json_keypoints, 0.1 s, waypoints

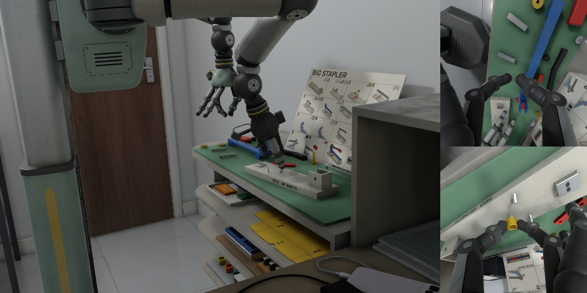R 477 -25 844, 34 -2 -94, 19 98 5, 10, tips 0 -17 145, 23 80 144, 0 11 147, -23 80 144. L 420 276 943, 1 0 -100, 95 31 0, 5, tips 0 12 145, 23 -101 131, 0 -10 147, -23 -101 131. Base. Camera 30 -1125 1203, 24 94 -25, 96 -26 -6
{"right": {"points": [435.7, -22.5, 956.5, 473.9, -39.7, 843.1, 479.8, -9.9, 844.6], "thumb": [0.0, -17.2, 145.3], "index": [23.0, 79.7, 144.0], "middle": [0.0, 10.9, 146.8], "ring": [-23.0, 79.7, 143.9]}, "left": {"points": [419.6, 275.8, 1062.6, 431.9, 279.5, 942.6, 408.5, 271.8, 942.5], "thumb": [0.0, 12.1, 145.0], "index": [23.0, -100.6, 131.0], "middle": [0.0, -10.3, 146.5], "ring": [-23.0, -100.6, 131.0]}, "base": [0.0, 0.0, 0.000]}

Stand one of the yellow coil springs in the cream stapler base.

{"right": {"points": [435.4, -23.0, 952.3, 475.1, -35.0, 839.2, 479.1, -15.4, 840.3], "thumb": [0.0, -11.2, 143.5], "index": [23.0, 79.8, 143.9], "middle": [0.0, 2.2, 142.5], "ring": [-23.0, 80.5, 143.9]}, "left": {"points": [419.6, 275.7, 1062.4, 432.0, 279.4, 942.5, 408.5, 271.7, 942.4], "thumb": [0.0, 11.3, 144.5], "index": [23.0, -102.7, 129.3], "middle": [0.0, -10.9, 146.9], "ring": [-23.0, -102.7, 129.3]}, "base": [-0.4, -0.4, 0.000]}
